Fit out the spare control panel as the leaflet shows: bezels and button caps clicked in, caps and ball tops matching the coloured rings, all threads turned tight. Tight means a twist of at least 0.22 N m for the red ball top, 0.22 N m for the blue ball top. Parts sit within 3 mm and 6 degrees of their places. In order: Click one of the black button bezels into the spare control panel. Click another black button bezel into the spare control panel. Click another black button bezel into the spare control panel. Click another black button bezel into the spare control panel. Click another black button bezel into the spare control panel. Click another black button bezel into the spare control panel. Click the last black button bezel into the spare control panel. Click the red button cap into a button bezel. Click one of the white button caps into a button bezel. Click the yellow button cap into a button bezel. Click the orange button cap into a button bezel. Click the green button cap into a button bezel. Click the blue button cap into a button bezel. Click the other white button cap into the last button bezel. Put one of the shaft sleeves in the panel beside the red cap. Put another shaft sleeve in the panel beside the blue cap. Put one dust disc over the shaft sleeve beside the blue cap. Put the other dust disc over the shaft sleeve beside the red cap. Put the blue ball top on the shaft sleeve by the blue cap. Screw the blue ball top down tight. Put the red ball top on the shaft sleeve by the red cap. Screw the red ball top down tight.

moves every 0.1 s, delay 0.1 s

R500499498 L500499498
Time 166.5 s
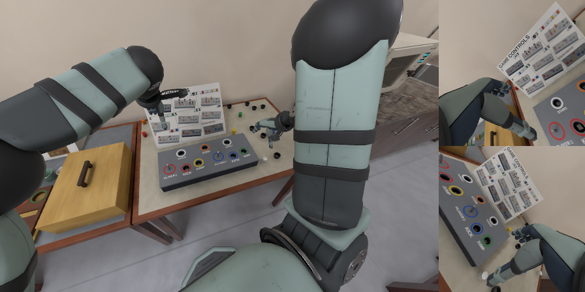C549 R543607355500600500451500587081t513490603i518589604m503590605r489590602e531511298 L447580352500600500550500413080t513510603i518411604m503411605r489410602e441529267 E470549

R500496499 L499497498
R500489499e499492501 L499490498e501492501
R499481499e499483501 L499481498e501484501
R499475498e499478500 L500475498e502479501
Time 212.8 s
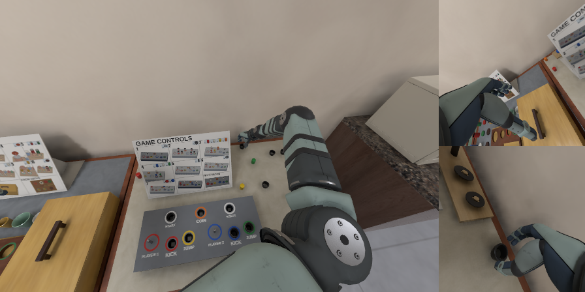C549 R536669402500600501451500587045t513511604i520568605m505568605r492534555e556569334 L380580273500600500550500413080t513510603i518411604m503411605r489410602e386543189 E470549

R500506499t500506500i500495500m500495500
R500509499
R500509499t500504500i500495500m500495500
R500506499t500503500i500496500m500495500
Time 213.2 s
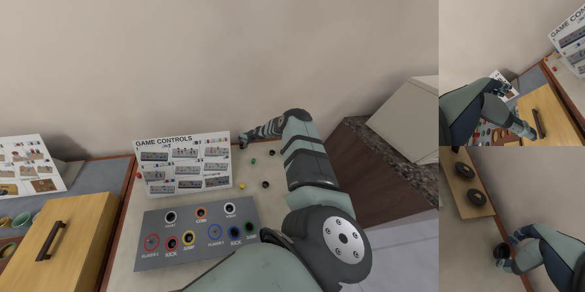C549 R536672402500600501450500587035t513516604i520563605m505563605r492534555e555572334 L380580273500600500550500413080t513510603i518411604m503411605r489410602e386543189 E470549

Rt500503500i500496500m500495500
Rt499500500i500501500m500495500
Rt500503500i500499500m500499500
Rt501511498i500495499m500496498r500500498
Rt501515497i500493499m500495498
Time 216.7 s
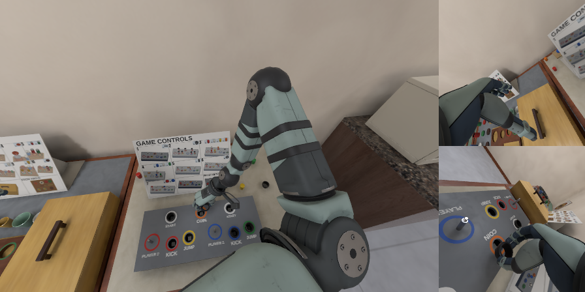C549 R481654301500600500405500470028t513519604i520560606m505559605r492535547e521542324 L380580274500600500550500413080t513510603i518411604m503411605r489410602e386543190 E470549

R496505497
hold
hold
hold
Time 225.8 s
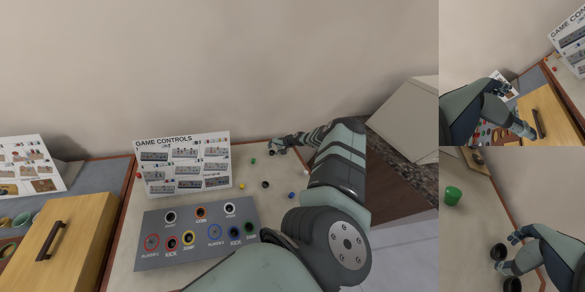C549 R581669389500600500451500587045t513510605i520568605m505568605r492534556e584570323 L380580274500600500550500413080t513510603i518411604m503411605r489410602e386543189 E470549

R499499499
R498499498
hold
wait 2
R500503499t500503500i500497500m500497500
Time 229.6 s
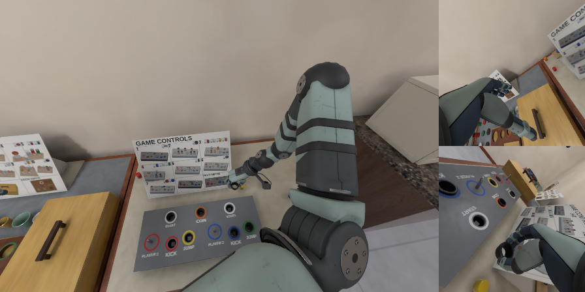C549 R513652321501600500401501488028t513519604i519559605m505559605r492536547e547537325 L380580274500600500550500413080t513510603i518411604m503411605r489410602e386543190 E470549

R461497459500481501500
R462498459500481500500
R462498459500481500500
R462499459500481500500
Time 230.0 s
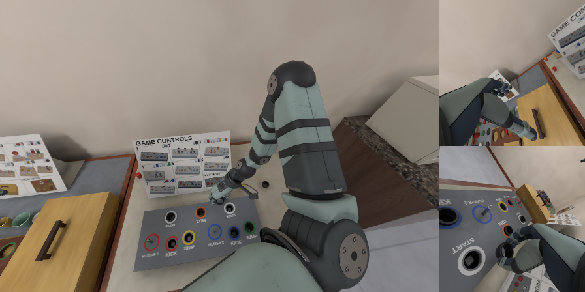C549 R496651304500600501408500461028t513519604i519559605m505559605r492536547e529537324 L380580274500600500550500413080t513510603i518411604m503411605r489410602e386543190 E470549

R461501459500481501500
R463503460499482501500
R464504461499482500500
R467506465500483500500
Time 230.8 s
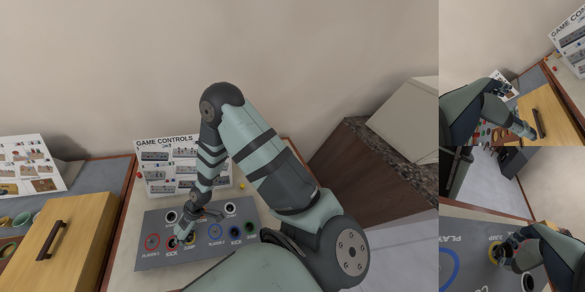C549 R470655277500600500434500425028t513519604i519559605m505559605r492536547e501542313 L380580274500600500550501413080t513510603i518411604m503411605r489410602e387542190 E470549

hold
hold
R501500499
Rt500519495m501491497
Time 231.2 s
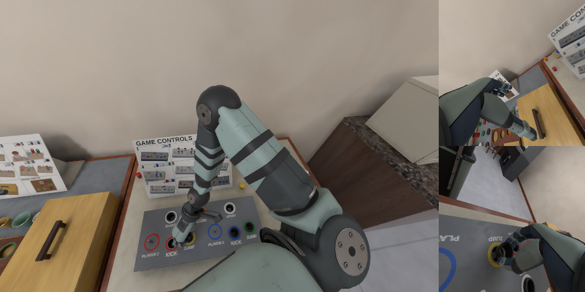C549 R469656276499600500435499424028t513519604i519559605m505559605r492536547e499543313 L380580274500600500550500413080t513510603i518411604m503411605r489410602e386543190 E470549

hold
R502502500
R502503500
R502505500
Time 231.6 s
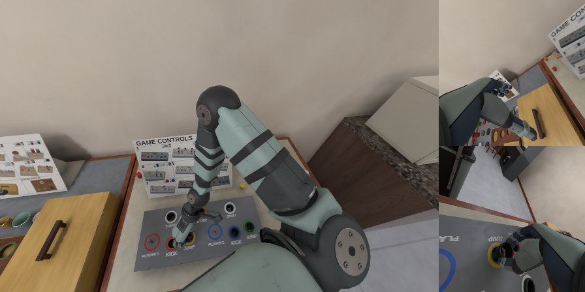C549 R469657276499600500435499424028t511518604i519559605m506560605r492536547e499544313 L380580274500600500550500413080t513510603i518411604m503411605r489410602e386543190 E470549

R501505500
R501506499
R501505499
R501505500
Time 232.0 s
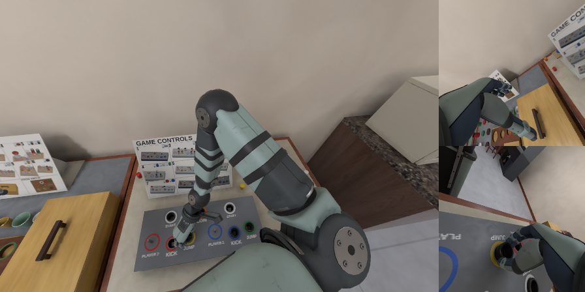C549 R469659276499600500435499424028t511518604i519559605m506560605r492536547e498546313 L380580274500600500550500413080t513510603i518411604m503411605r489410602e386543190 E470549

Rt503520495
hold
hold
hold
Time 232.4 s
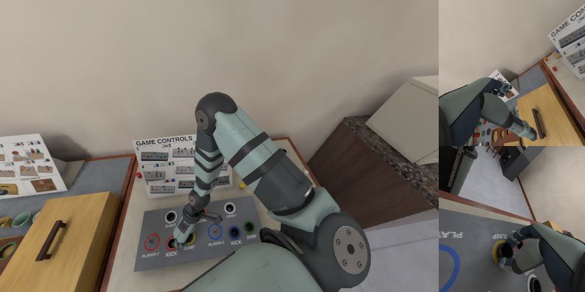C549 R469660276499600500435499424028t512518604i519559605m506560605r492536547e498547314 L380580274500600500550500413080t513510603i518411604m503411605r489410602e386543190 E470549

hold
R503500499
R503500500
hold
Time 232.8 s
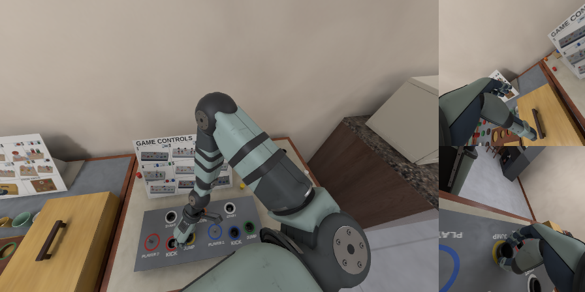C549 R469660276499600500435499424028t512518604i519559605m506560605r492536547e498547314 L380580274500600500550500413080t513510603i518411604m503411605r489410602e386543190 E470549

hold
Rt503519495i499491498m499491497
Rt501509498i500496499m500496499
Rt499500500i499500500m501500500
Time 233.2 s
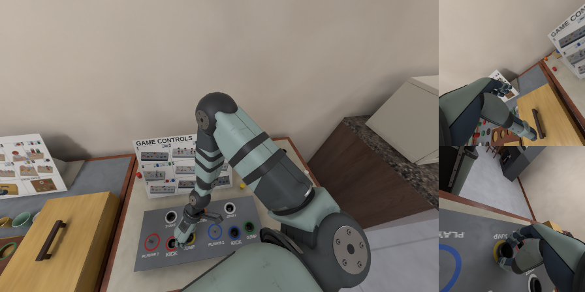C549 R469660276499600500435499424028t512518604i519559605m506560605r492536547e498547314 L380580274500600500550500413080t513510603i518411604m503411605r489410602e386543190 E470549

Rt499499500i500501500m500501500
R502498500m500501500
R502494500t501500500i500501500m500501500
R501490500t500499500i500502500m500502500
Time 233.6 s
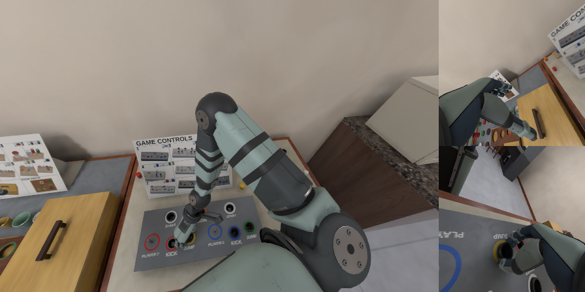C549 R470660277499600500435499424032t512516604i520561605m506561605r492536547e499546314 L380580274500600500550500413080t513510603i518411604m503411605r489410602e386543190 E470549

R501492500t500496500i500504500m500504500
Ri500503500m500503500
Rt500498500r500499503
Rt501500500i500501500r500499504
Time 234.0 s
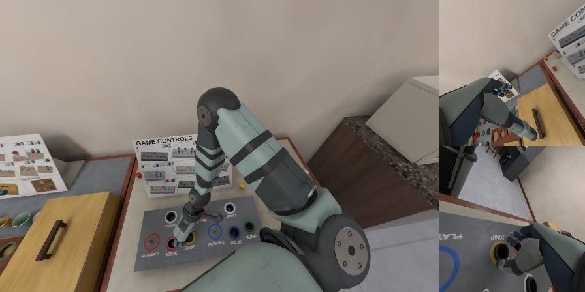C549 R469658277499600500435499424039t512513604i520564605m506565605r492536547e499544313 L380580274500600500550501413080t513510603i518411604m503411605r489410602e386543190 E470549

Rt501503500i500499500m499498500r500498508
Rt501506500i500495500m499495500
R501499499t500509500i500491500m499492500
Rt500511500i500490500m500490500
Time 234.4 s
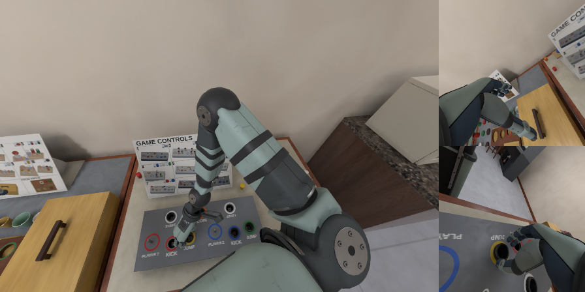C549 R469658277499600500435499424033t513516604i520561605m505562605r492534555e499544313 L380580274500600500550500413080t513510603i518411604m503411605r489410602e386543190 E470549

Rt501510498i500496499m500496499
Rt500499500i500499500m500499500
R501500500t500499500i500498500m500498500
Rt500502500i500499500m500498500
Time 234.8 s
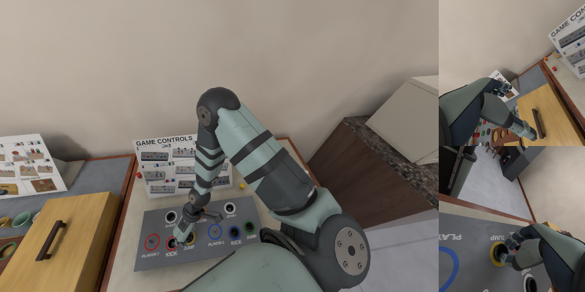C549 R469657277499600500435499424020t513523604i520555605m505556605r492534555e499544313 L380580274500600500550500413080t513510603i518411604m503411605r489410602e386543190 E470549

Rt502521493i499490497m500490496r500500498
R502501499t500501500i500499500m500499500r500500501
Rt500504499i500498500m500498500r499500500
R501501500t501512495i499493498m499493498r500500499
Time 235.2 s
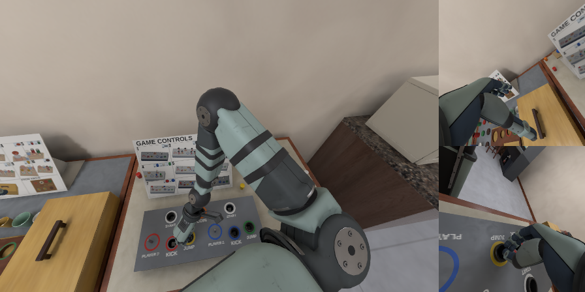C549 R469658277499600500435499424007t513531603i519551604m505551604r492534555e499545313 L380580274500600500550500413080t513510603i518411604m503411605r489410602e386543190 E470549

Rt500498501i500501500m500500501r500500501
R501501500t499492503i501504502m500504502r500500501
R501502499i501505502r500500501
R501506499
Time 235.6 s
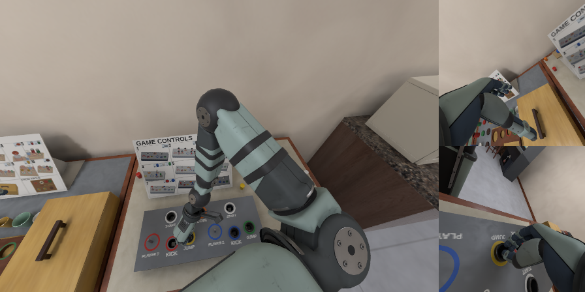C549 R469659277499600500435499424011t513529604i520552605m505552605r491534556e499546314 L380580274500600500550500413080t513510603i518411604m503411605r489410602e386543190 E470549

R502508500
R502508501t500498500i500501500
hold
Ri500502500
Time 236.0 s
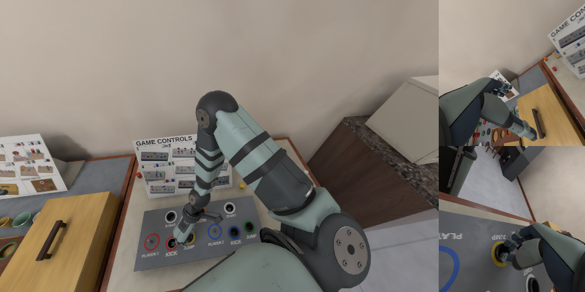C549 R469659277499600500435499424012t512527604i520551605m505552605r492534555e498546314 L380580274500600501550501413080t513510603i518411604m503411605r489410602e386543190 E470549

Rm501501500
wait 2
R503498501500501499500t500497501i500503501m500502501
R506490504500503499500t500491501i500508501m500507501
R517483516500508501500t500486500i500513500m500513500
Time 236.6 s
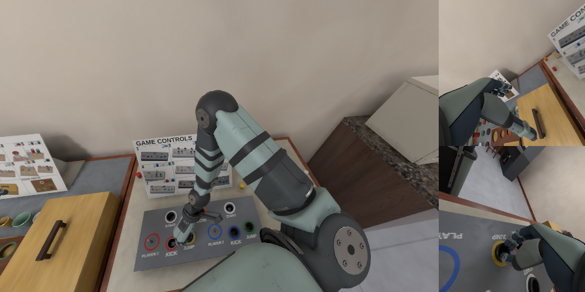C549 R470658277500600500434500425016t512525604i520554605m506553605r492534555e500544314 L380580274500600500550500413080t513510603i518411604m503411605r489410602e386543190 E470549

R531481530500514501500t500487500i500513500m500513500
R541486537500517500500t500491500
R544492538500518500500
R544497537500517500500
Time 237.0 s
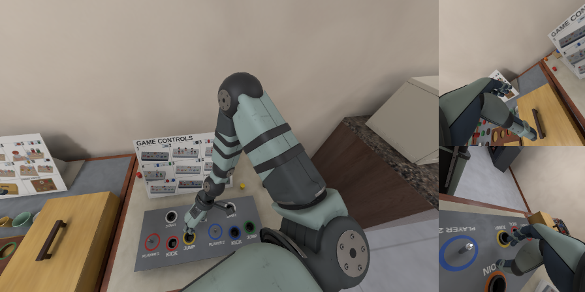C549 R480652288500600500422500437042t512512604i520567606m506566605r492534555e513539319 L380580274500600500550501413080t513510603i518411604m503411605r489410602e387542190 E470549

R544500535500517500500
R546501534500517500500
R546502532500517500500
R548504532500518500500
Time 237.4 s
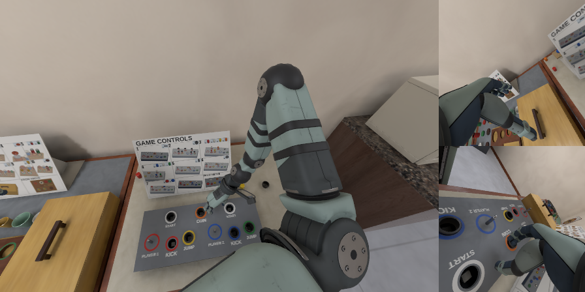C549 R502652305499600500408499461045t512511605i520568606m506567605r492534555e540538326 L380580273500600500550500413080t513510603i518411604m503411605r489410602e386543190 E470549

R548505531500518500500
R549506530500517499500
R549507529500517499500
R549509529500518500500
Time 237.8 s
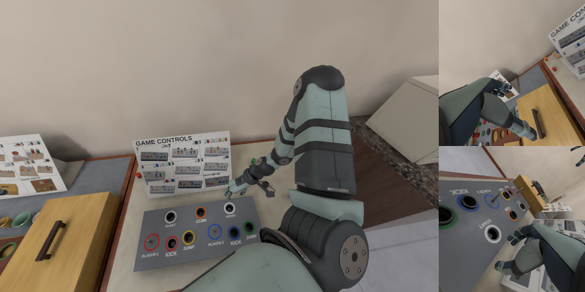C549 R522655318500600500401500486045t512511605i520568606m506567605r492534555e559540325 L380580274500600500550501413080t513510603i518411604m503411605r489410602e386543190 E470549

R549510527500518500500
R550511525501517499500
R549513525501517499500
R547517522500517500500
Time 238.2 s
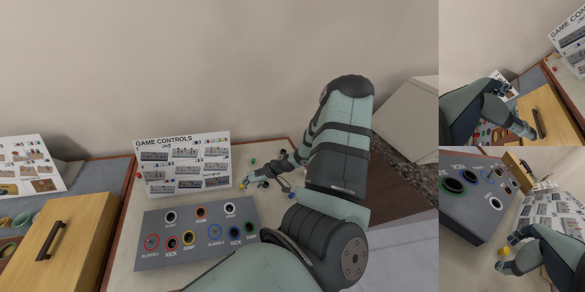C549 R540658328500600500400500509045t512511605i520568606m506567605r492534555e570543323 L380580274500600500550500413080t513510603i518411604m503411605r489410602e386543190 E470549

R543519519500516500500
R532520513500513500500
R519518507501509500500
R508511502501505499500
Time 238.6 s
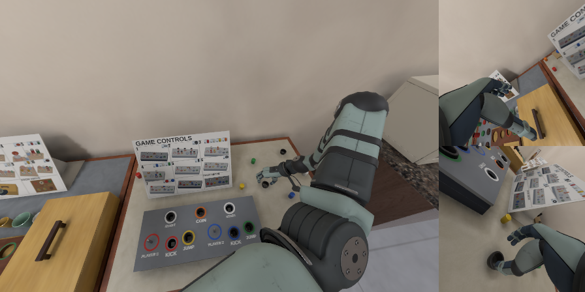C549 R558667336500600499405500532045t512511605i520568606m506567605r492534555e583554320 L380580274500600500550500413080t513510603i518411604m503411605r489410602e385543190 E470549

R502503500
hold
hold
hold
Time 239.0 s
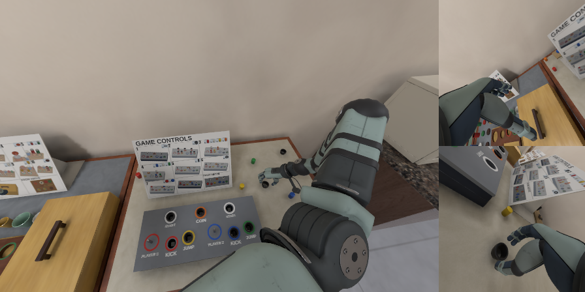C549 R560669337501600500406501535045t512511605i520568606m506567605r492534555e583555320 L380580274500600500550500413080t513510603i518411604m503411605r489410602e386543190 E470549

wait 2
R499499499
hold
R499500499
hold
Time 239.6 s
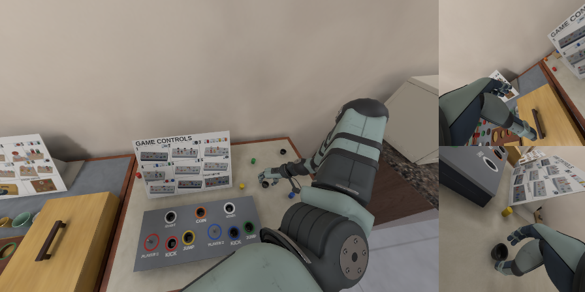C549 R559669337501600500406501535045t512511605i520568606m506567605r492534555e583555320 L380580274500600500550500413080t513510603i518411604m503411605r489410602e386543190 E470549

hold
R500504499t500505500i500497500m500496500
R500508499t500506500i500495500m500495500
R500509500t500506500m500495500
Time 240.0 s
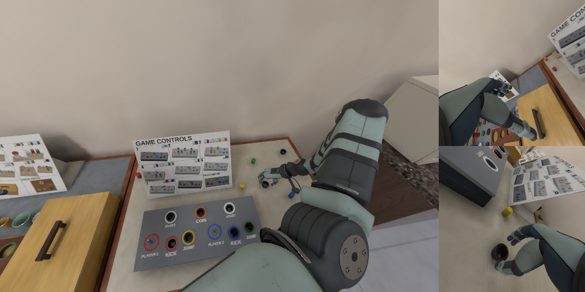C549 R559670336501600500406501535041t512513605i520567606m506566606r492534555e584556321 L380580274500600500550500413080t513510603i518411604m503411605r489410602e386543190 E470549

R500508500t500505500i500494500m500494500
Rt500504500i500494500m500494500
Rt500501500i500494500m500499500
Rt500503499i500498499m500498499
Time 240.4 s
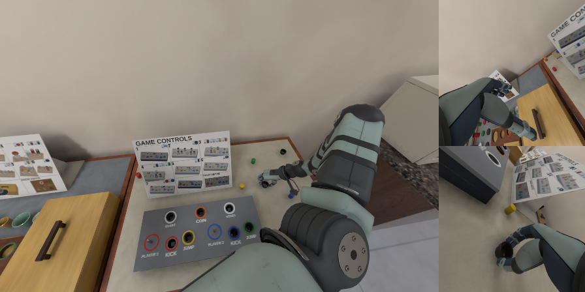C549 R559673337501600500406501535031t512517605i520561606m506560606r492534555e584558320 L380580274500600500550500413080t513510603i518411604m503411605r489410602e386543190 E470549

Rt501511498i499496499m499495498r500500498
Rt502519495i499493498m499491497
Ri499492498r500500497
Ri499491498
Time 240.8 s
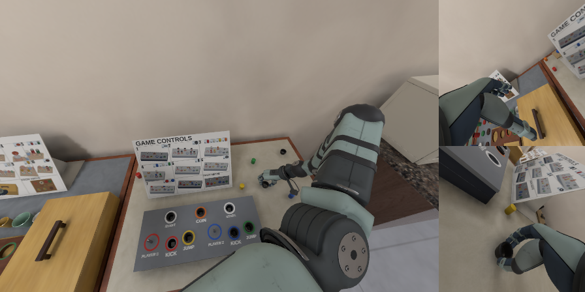C549 R559673337501600500406501535029t513518604i520560605m505559605r492534554e584559321 L380580274500600500550500413080t513510603i518411604m503411605r489410602e386543190 E470549

Rt501517496i499490498m500491497r500500498
R500498499r500500498
R498491498500497500500t501518496r500500498
R493482496500494500500t501519495m500491497r500500498
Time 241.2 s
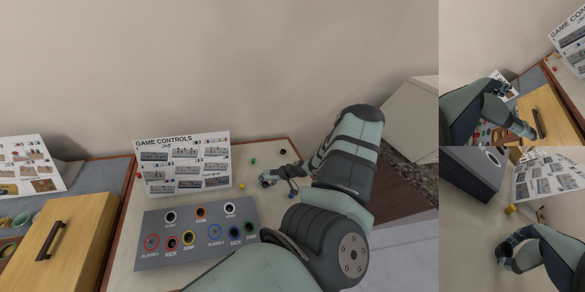C549 R559672336501600500406501533029t513518604i520560605m505559605r492534551e584557321 L380580274500600500550500413080t513510603i518411604m503411605r489410602e386543190 E470549

R482476492500489500500r500500498
R472473487500484500500i499490498r500501498
R466475483500482500500m500490497r500501498
R463478480500483501500
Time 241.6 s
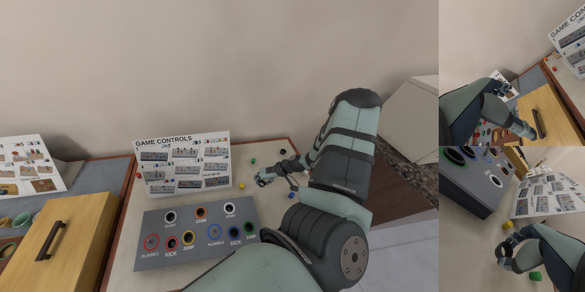C549 R549662332501600500401501514028t512519604i520560605m505559605r492535548e574547323 L380580274500600500550500413080t513510603i518411604m503411605r489410602e386543190 E470549

R462482478500483501500e474482503
R463485476500482500500t501520495i499490497r500501499e473484503
R463488474500482500500
R463490473499482500500
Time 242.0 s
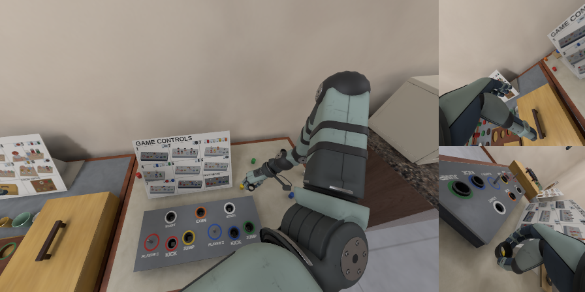C549 R532655323500600501401500488028t512518604i520559605m505559605r492535547e562540324 L380580274500600500550501413080t513510603i518411604m503411605r489410602e386543190 E470549

R464493472499483500500
R465495471500483500500
R468499470500483500500
R471503472500484500500
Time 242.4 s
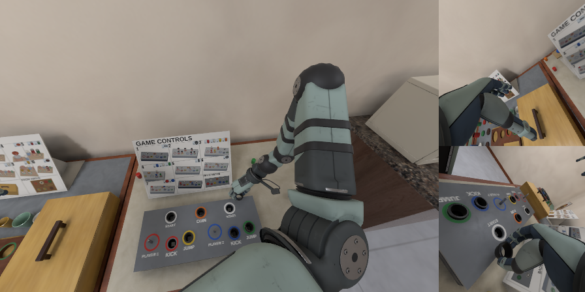C549 R517654311501600500407501463028t512518604i520559605m505559605r492536547e548538326 L380580274500600500550500413080t513510603i518411604m503411605r489410602e386543190 E470549

R478507478500487501500
R487508485500491501500
R495506492
hold
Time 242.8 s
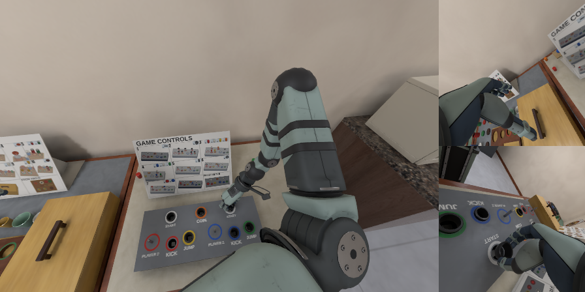C549 R510657304500600500413500451028t512518604i520559605m505559605r492536547e540542328 L380580274500600500550500413080t513510603i518411604m503411605r489410602e386543190 E470549

hold
hold
hold
hold
R501500501500499500500
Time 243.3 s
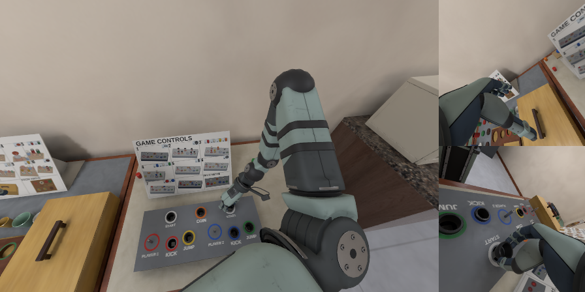C549 R510657304500600500413500451028t512518604i520559605m505559605r492536547e540542328 L380580274500600500550501413080t513510603i518411604m503411605r489410602e386543190 E470549

hold
R501500500500500500500
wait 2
Rt503520494i498490498m500491497r500501500
R501501499
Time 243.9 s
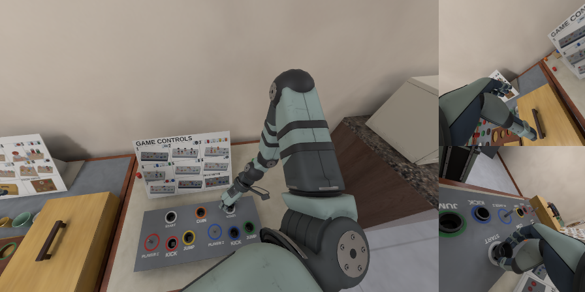C549 R510657304500600500413500451028t512518604i520559605m505559605r492536547e540542328 L380580274500600500550500413080t513510603i518411604m503411605r489410602e386543190 E470549

R500503499
R500505499
R501506500
R501506500
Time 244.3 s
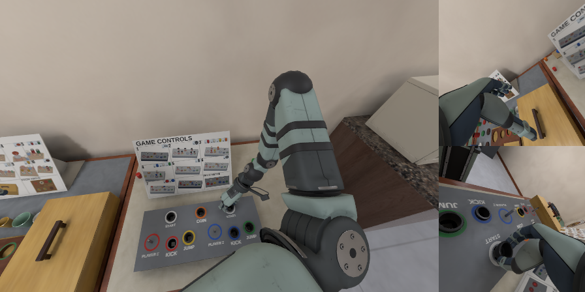C549 R510658304500600500413500451028t513519604i520560605m505559605r492537547e540544329 L380580274500600500550500413080t513510603i518411604m503411605r489410602e386543190 E470549

R501505499
R501504499
R501503499t500519495
hold
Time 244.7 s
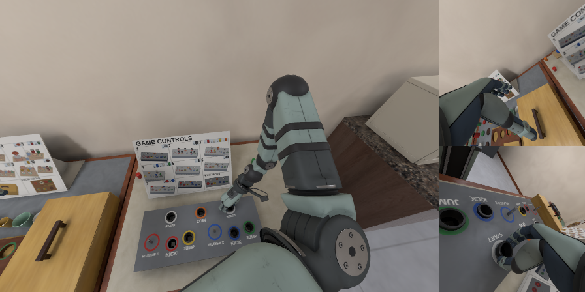C549 R510660304500600500413500451028t513519604i520560605m505559605r492537547e539546330 L380580274500600500550500413080t513510603i518411604m503411605r489410602e386543190 E470549

hold
hold
R501500500t500509498i500495499m500496499
Rt501500500i500501500m500500501
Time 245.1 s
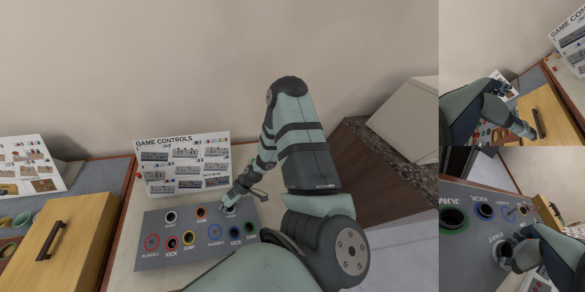C549 R510661304500600500413500451028t512518604i519560605m506559605r492537547e539546330 L380580274500600500550500413080t513510603i518411604m503411605r489410602e386543190 E470549

R502499499m500501500
R502497499t501500500i500501500
R501494499t500499500i500501500m500501499
R501492499i500502500m500501500
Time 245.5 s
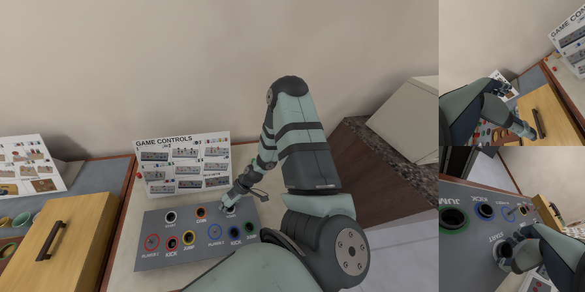C549 R510660304500600500413500451032t513517604i520562606m506561605r492537547e540545329 L380580274500600500550500413080t513510603i518411604m503411605r489410602e386543190 E470549

R501494499t500496500i499504500m500504500
R501497499
Rt500498500i500502500r500499502
Rr500498505
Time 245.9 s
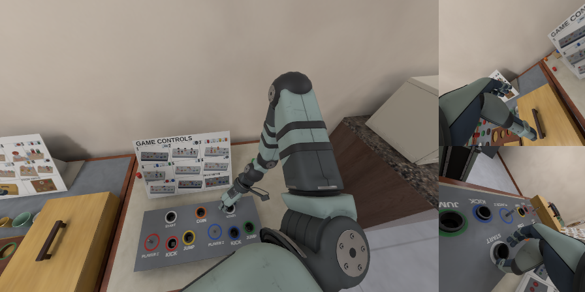C549 R510658304500600500413500451039t513513604i519565606m506564605r492537547e540543329 L380580274500600500550501413080t513510603i518411604m503411605r489410602e386543190 E470549

Rt500503500i501498500m500498500r500497508
R501499500t500506500i501494500m500494500
Rt500509500i500491500m500491500
Rt500510500i500492500m500495500
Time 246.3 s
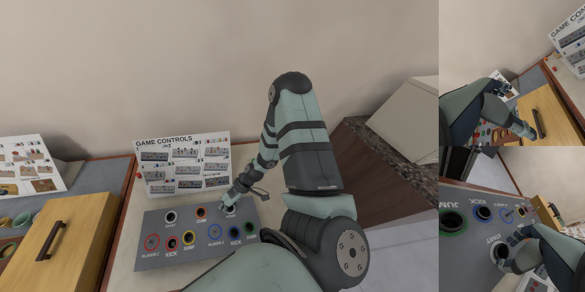C549 R510658304500600500413500451032t513517605i520562606m506561605r492533555e540543329 L380580274500600500550500413080t513510603i518411604m503411605r489410602e386543190 E470549

Rt500504500i500494500m500494500
Rt500504500i500495500m500495500
Rt500503499i500497499m500497499
R500500499t501517495i499491497m499492497r500501498
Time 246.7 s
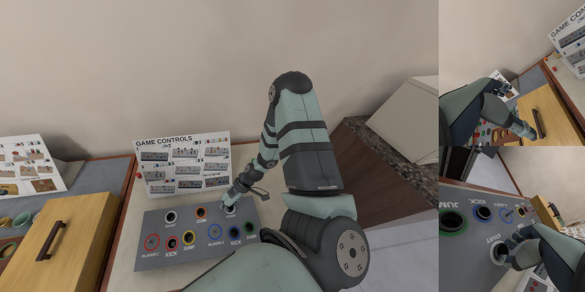C549 R510658304500600500413500451017t513524605i520554606m506554606r492533555e540543329 L380580274500600500550500413080t513510603i518411604m503411605r489410602e386543190 E470549

Rt499501500i500499500m500499500r500501500
R501501499t500505498i499497499m500497499
Rt499493502i500504501m500503501r500500501
Rm500502501
